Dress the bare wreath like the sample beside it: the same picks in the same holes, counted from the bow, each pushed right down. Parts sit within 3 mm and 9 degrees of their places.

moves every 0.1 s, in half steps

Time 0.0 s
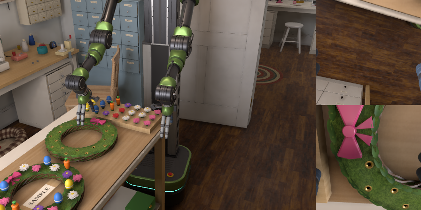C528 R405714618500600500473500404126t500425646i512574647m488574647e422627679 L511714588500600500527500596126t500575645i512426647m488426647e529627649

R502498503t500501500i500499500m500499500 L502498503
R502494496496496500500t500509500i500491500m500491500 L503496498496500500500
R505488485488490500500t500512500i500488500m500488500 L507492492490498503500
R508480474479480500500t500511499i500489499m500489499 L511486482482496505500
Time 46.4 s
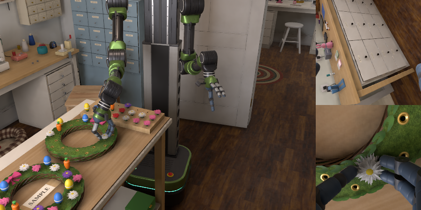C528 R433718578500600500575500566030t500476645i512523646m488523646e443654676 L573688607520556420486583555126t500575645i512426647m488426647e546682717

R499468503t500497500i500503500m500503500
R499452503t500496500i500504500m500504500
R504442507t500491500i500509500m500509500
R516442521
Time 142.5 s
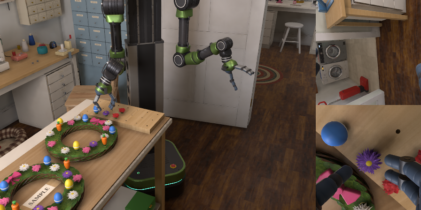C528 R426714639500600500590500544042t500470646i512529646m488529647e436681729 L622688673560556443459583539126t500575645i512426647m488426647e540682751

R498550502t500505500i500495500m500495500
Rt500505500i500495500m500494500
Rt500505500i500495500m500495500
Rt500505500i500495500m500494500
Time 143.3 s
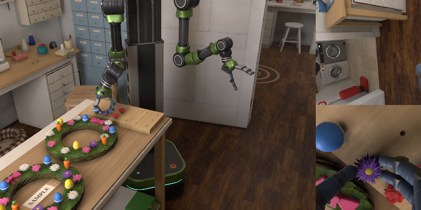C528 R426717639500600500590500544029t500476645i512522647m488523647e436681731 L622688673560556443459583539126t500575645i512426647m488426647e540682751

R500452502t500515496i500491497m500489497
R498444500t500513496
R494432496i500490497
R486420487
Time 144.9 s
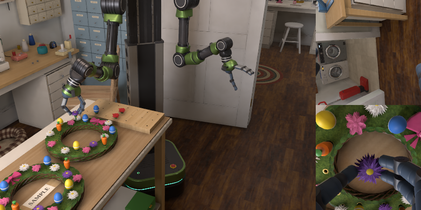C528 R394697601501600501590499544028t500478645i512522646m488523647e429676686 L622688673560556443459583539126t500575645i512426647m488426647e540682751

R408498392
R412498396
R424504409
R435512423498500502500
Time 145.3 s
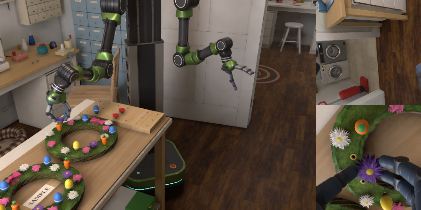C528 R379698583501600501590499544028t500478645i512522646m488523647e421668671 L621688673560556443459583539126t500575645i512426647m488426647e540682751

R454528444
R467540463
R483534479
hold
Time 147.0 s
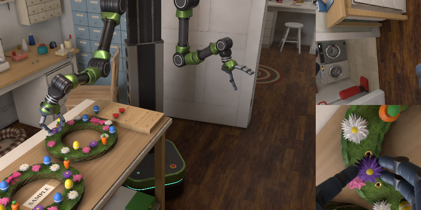C528 R374708577500600500590500545028t500478645i512522646m488523647e418664665 L621688673560556443459583539126t500575645i512426647m488426647e540682751

R502556502
R500544502
R502528504
hold
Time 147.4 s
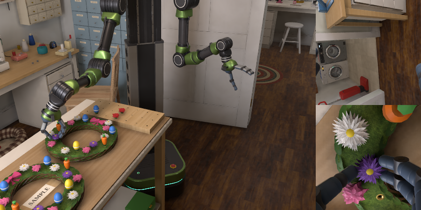C528 R374717577500600500589500545028t500478645i512522646m488523647e418664666 L621688673560556443459583539126t500575645i512426647m488426647e540682751

hold
hold
R502498502t500509498i500492498m500491498
R502494502t500503499i500497499m500497499
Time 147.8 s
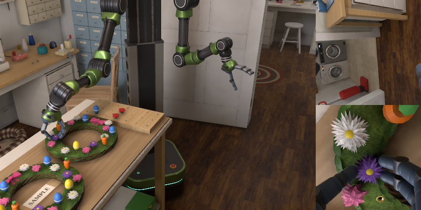C528 R374718577500600500589500545028t500477645i512522646m488523647e419664666 L621688673560556443459583539126t500575645i512426647m488426647e540682751

R502482502t500499500i500501500m500501500
R502468502t500498500i500503500m500502500
R500450502t500498500i500504500m500504500
R502438504t500497500i500504500m500505500
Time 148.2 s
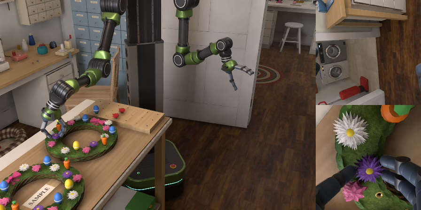C528 R374715577500600500589500545032t500475645i512524646m488525647e419664666 L621688673560556443459583539126t500575645i512426647m488426647e540682751

R509436520t500494500i500506500m500506500
R520440541
R537450574
R552458598
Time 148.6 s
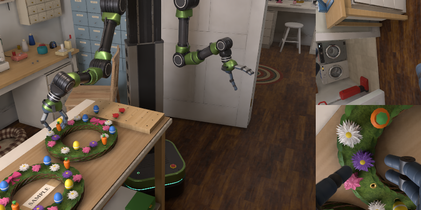C528 R376706580500600500589500545044t500469645i512530646m488531647e420667669 L621688673560556443459583539126t500575645i512426647m488426647e540682752

R563468619t500499500
R569476629
R571486633
R571492633
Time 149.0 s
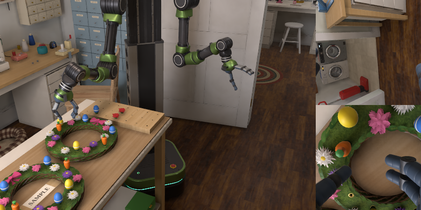C528 R386701599500600499589501545045t500468645i512530646m488531647e427675685 L622688673560556443459583539126t500575645i512426647m488426647e540682751

R571498635
R571498635
R571500635
R571502635
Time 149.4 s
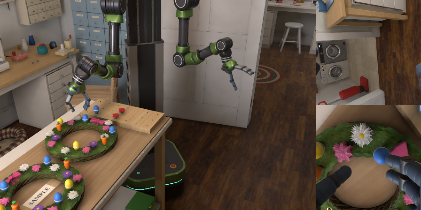C528 R396701617499600499589501545045t500468645i512530646m488531647e433681704 L622688673560556443459583539126t500575645i512426647m488426647e540682751

R569504633
R567506629
R558508610
R544510590
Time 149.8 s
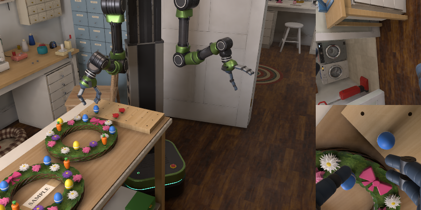C528 R408702639499600499589501545045t500468645i512530646m488531647e438682724 L622688673560556443459583539126t500575645i512426647m488426647e540682751

R528508557
hold
R506502512
hold
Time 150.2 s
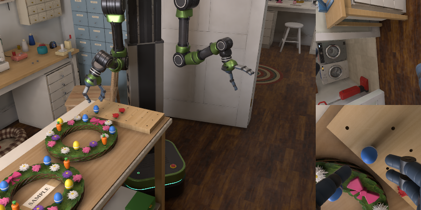C528 R412703646500600500589501545045t500468645i512530646m488531647e439681732 L622688673560556443459583539126t500575645i512426647m488426647e540682751

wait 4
R498500502
hold
hold
R498534502500502500500t500505500i500495500m500494500
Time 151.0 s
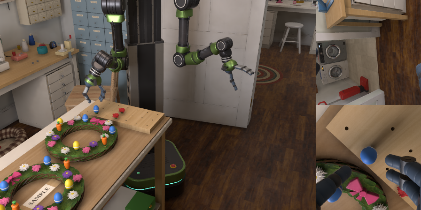C528 R412703646500600500589500545045t500468645i512530646m488531647e439681732 L622688673560556443459583539126t500575645i512426647m488426647e540682751

R496564502
R496580502t500505500m500494500
R498574502t500505500i500496500m500494500
R498552502t500505500i500496500m500494500
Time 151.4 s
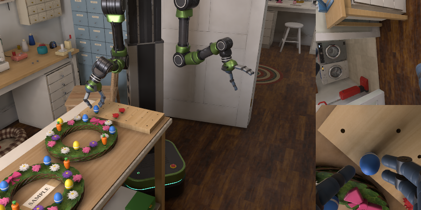C528 R412711646500600500590500544035t500473645i512526646m488525647e440680735 L622688673560556443459583539126t500575645i512426647m488426647e540682751

Rt500505500i500496500m500494500
Rt500505500i500496500m500494500
R500502502t500505500i500496500m500494499
R500496502t500499500i500496500m500499499
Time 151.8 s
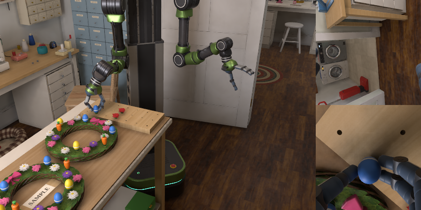C528 R412716646500600500590500544024t500479646i512521646m488520647e440680736 L622688673560556443459583539126t500575645i512426647m488426647e540682751

R500488502t500501500i500501500m500498499
R500476502t500507498i500497499m500494498
R500462502t500512496i500494498m500491498
R500452502t500514494i500491497m500488496
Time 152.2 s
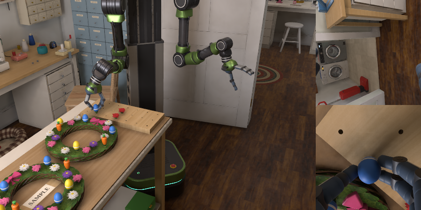C528 R412714646500600500590500544023t500479646i512521646m488519647e440680736 L622688673560556443459583539126t500575645i512426647m488426647e540682751

R498444500t500513495i500491497
R496432494
R493420486t500511496i500490497
R487420465t500507498i500493498m500491497
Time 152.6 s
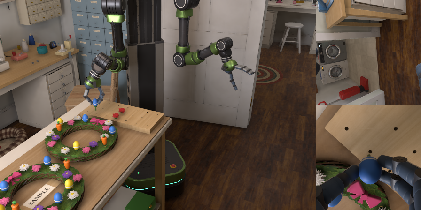C528 R411706645500600500590500544022t500481645i512520646m488519647e439681732 L622688673560556443459583539126t500575645i512426647m488426647e540682751

R482430445
R477452421
R470474403i500494498
R465490385
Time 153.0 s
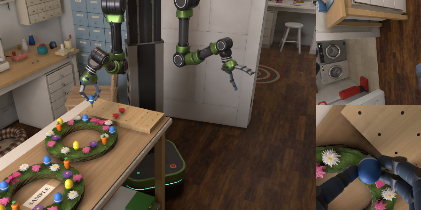C528 R408695634500600500590500544022t500480645i512520646m488519647e437682716 L622688673560556443459583539126t500575645i512426647m488426647e540682751

R461496374
R459496366
R457496364t500510497i500493498m500490497
R457498362t500511497i500492498m500489497
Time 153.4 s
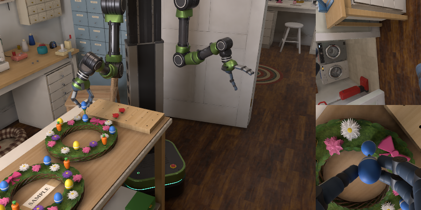C528 R402695614500600501590500544022t500480645i512520646m488519647e433679697 L622688673560556443459583539126t500575645i512426647m488426647e540682751

R457498362t500512496i500491497m500488496
R459498362498500500500
R459498362
R459496362
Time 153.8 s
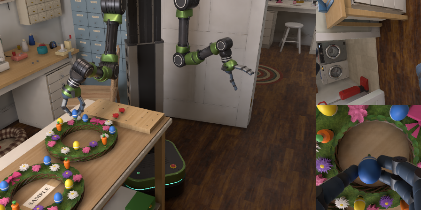C528 R395695593500600501590499544022t500480645i512520646m488519647e428672678 L622688673560556443459583539126t500575645i512426647m488426647e540682751

R459498364
R459508366
R461518374
R468530397
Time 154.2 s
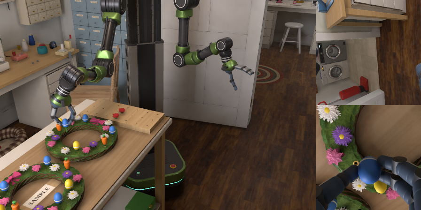C528 R388696572500600501590499544022t500480645i512520646m488519647e423661661 L622688673560556443459583539126t500575645i512426647m488426647e540682751

R477536423
R488530455
hold
hold
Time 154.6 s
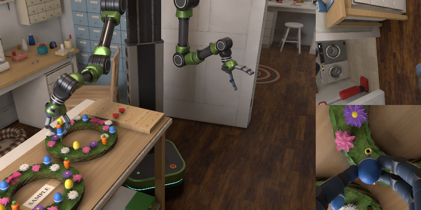C528 R385701562500600501590499544022t500480645i512520646m488519647e421654653 L621688673560556443459583539126t500575645i512426647m488426647e540682752

Rt500508497i500494498m500491497
hold
hold
R502526502
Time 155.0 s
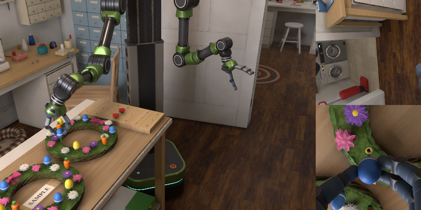C528 R385702561500600500590500544022t500480645i512520646m488519647e421654653 L621688673560556443459583539126t500575645i512426647m488426647e540682752

R502550502
R502566504
R502566504
R502556504
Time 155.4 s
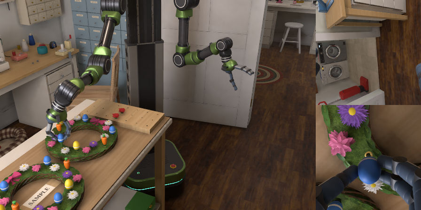C528 R385710561500600500590500544022t500480645i512520646m488519647e421654653 L621688673560556443459583539126t500575645i512426647m488426647e540682752

R502544504
R500528502
hold
R500504502
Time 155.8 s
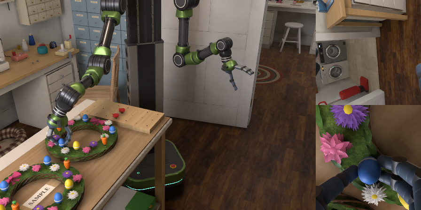C528 R385716561500600500590500544022t500480645i512520646m488519647e421654653 L621688673560556443459583539126t500575645i512426647m488426647e540682752

Rt500510497i500493498
Rt500511497i500492498m500490497
Rt500512496i500491497m500489496
Rt500509497i500493498m500492497
R502500504t500503499i500498499m500497499
R502494504t500499500i500501500m500501500
R502482504t500498500i500502500m500502500
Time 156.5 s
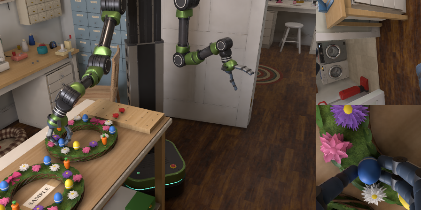C528 R385716561500600500590500544024t500479645i512521646m488520647e421654653 L622688673560556443459583539126t500575645i512426647m488426647e540682752

R500468502t500497500i500503500m500503500
R500452502t500496500i500504500m500504500
R500438504t500488500i500512500m500513500
R500416508t500481500i500520500m500520500
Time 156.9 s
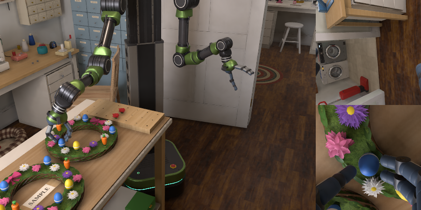C528 R385710561500600500590500544035t500473645i512526646m488525647e421655654 L621688673560556443459583539126t500575645i512426647m488426647e540682752

R501398514t500475501i500525501m500525500
R501380530500498500500t500473500i500528500m500527499
R502372548t500475500i500525500m500526500
R503374572
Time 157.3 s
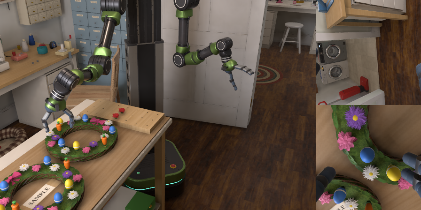C528 R386693564500600500590500544098t500442646i512558647m488557647e421656655 L621688673560556443459583539126t500575645i512426647m488426647e540682752

R502384592
R504400612
R505420628
R506444640t500499500
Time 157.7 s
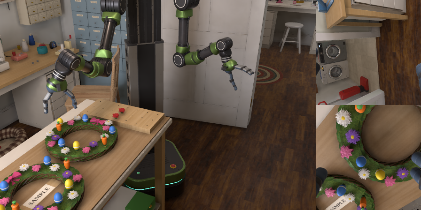C528 R386679577500600499590501545114t500434646i512565647m488565647e422662662 L621688673560556443459583539126t500575645i512426647m488426647e540682752

R504466648
R504484652502498500500
R504494654
R504502654
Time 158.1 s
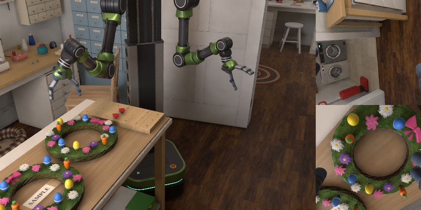C528 R387673602500600499589501545115t500433646i512565647m488565647e423670675 L622688673560556443459583539126t500575645i512426647m488426647e540682751

R504506650
R505510632
R504510606
R503508568
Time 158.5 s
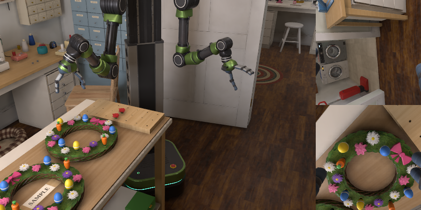C528 R388674621500600499589501546115t500433646i512565647m488565647e426677690 L622688673560556443459583539126t500575645i512426647m488426647e540682751

R500504538
hold
hold
hold
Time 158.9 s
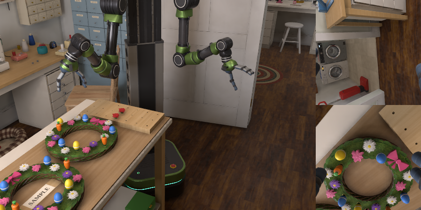C528 R388675627500600500589500546115t500433646i512565647m488565647e427678694 L622688673560556443459583539126t500575645i512426647m488426647e540682751

hold
hold
hold
hold
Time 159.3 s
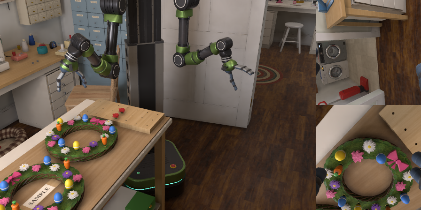C528 R388675627500600500589500545115t500433646i512565647m488565647e427678694 L622688673560556443459583539126t500575645i512426647m488426647e540682751

hold
hold
hold
hold
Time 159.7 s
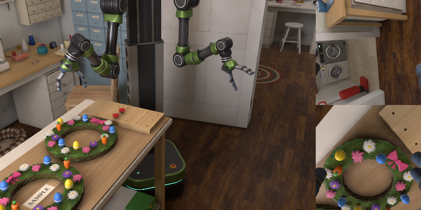C528 R388675627500600500589500545115t500433646i512565647m488565647e427678693 L622688673560556443459583539126t500575645i512426647m488426647e540682751

done
